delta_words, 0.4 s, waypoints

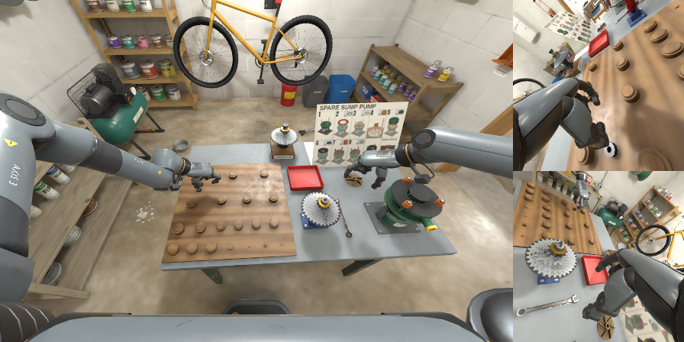R 356 499 377, 1 100 0, -80 1 61, 50, tips 16 1 124, 28 91 125, 6 44 75, -13 40 66. L -210 637 456, -2 100 9, -90 2 -43, 20, tips 17 -21 108, 26 -71 109, 6 -44 75, -13 -41 66. Base. Head 0 50. Camera 706, 0 77 64, 100 0 0

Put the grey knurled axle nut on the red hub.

R left 1 up 1 tipaway 0 close 1t500501500i500500500m500500500r500500500 L left 52 down 18 away 12 cw 2 open 1t500501500m500500499r500500500 B500500500 E500500
